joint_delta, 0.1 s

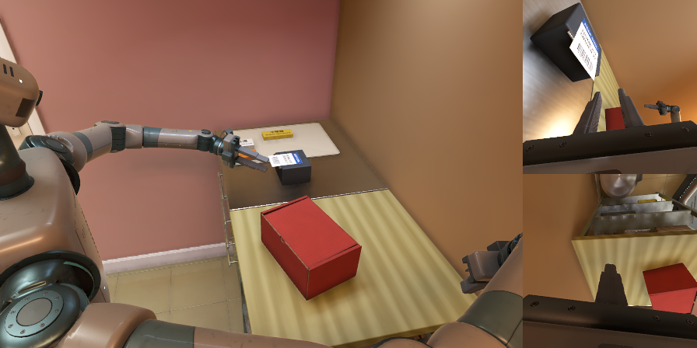R joints 90 43 -83 55 -74 79 -49, 797 -379 1125, 20 38 -90, -86 51 1, 0. L joints 46 62 -60 76 -17 40 -16, 727 376 1035, 60 -77 -20, 2 -23 97, 35. Torso joints 809. Base. Camera 195 -593 1745, 39 73 -56, 88 -48 -2

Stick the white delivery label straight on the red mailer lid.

R500500500494498502485500 L485474515374581584499500 B500500500
